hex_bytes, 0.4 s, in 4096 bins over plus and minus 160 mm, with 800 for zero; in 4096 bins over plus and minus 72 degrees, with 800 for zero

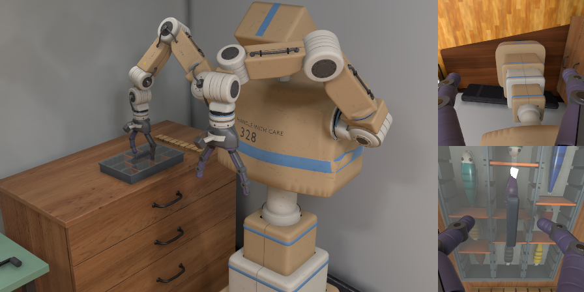R -302 799 1882, -2 100 2, -77 -3 64, 79, tips 0 -54 144, 0 42 146. L 5 562 1147, 0 100 0, -77 0 64, 126, tips 0 75 146, 0 -74 147. Base. Camera 856, 0 38 93, 100 0 0

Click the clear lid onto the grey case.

80876659780080080079E80083F807800800800800800800800800800000800800800800800800800800800
